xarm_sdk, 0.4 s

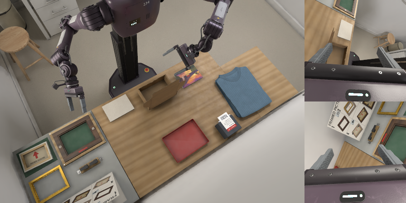R 342 -510 362, 77 -29 -56, -63 -48 -61, 110. L 402 29 447, -25 -72 -64, -90 -7 43, 110. Base. Camera 853 -415 1479, -29 22 -93, 53 85 4
right.set_servo_cartesian([341.5, -510.4, 361.5, -132.4, -33.9, -83.9])
right.set_gripper_position(850)
left.set_servo_cartesian([402.1, 29.2, 447.2, 146.1, -39.1, -62.6])
left.set_gripper_position(850)
base.move(0.0, 0.0, 0.0)

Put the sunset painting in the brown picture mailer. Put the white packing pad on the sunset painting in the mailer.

right.set_servo_cartesian([315.6, -488.1, 319.9, -144.3, -32.0, -70.5])
left.set_servo_cartesian([402.1, 29.3, 447.2, 146.1, -39.1, -62.6])
base.move(0.0, 0.1, 0.0)
